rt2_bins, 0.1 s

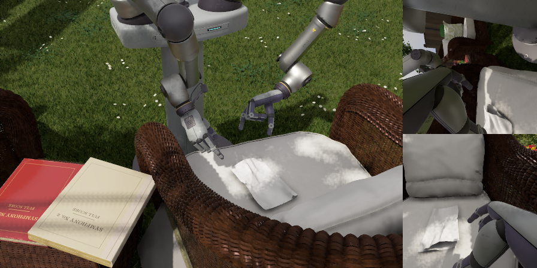R 420 -33 486, 17 56 -81, 94 -33 -4, 55, tips 17 -1 137, 27 104 138, 6 36 99, -11 31 88. L 390 131 494, 58 -47 -67, 52 84 -14, 53, tips 17 0 137, 27 -102 139, 6 -36 98, -11 -30 87. Camera 1296 -434 1307, -73 29 -62, 37 93 -1

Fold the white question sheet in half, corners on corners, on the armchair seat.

0 123 128 143 128 128 128 122 128 128 128 128 128 128 128 128 128 128 128 128 124 134 143 128 128 128 123 128 128 128 128 128 128 128 128 128 128 128 128
